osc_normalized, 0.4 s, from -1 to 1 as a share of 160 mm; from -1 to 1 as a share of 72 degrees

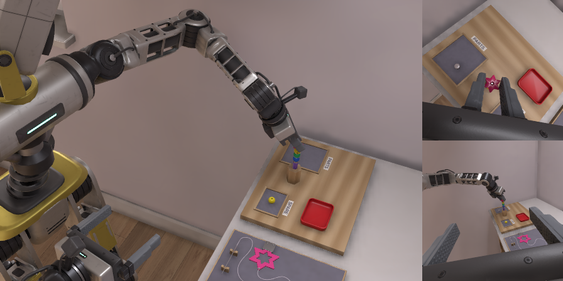R 399 -57 358, 0 100 -8, 100 1 5, 110. L 444 512 166, 39 40 -83, 72 -69 0, 23. Base. Camera 872 -443 1118, -44 59 -68, 80 60 0

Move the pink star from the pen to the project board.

[0.000, 0.000, 0.000, 0.000, 0.000, 0.000, -1.00, -0.015, 0.286, 0.115, 0.001, 0.001, -0.067, 0.66, 0.000, 0.000, 0.000]
